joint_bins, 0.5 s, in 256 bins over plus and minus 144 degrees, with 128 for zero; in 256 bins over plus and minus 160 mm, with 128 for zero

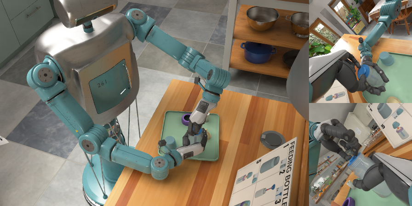R joints 45 -2 -24 51 104 -61 -3, 532 91 73, -46 89 -1, 89 46 0, 18, tips 15 26 123, 21 66 124, 4 52 124. L joints 69 15 -41 72 76 -87 -41, 554 55 122, 1 -5 -100, -13 99 -5, 14, tips 17 -26 106, 17 -66 108, 6 -44 67. Torso joints 338. Base. Camera 1025 -592 1067, -52 49 -70, 73 68 -6

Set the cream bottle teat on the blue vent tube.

128 128 128 128 128 128 128 9 128 128 128 128 128 128 128 128 128 129 128 128 128 129 127 127 51 128 128 128 128 128 127 128 128 132 128 128 128 128
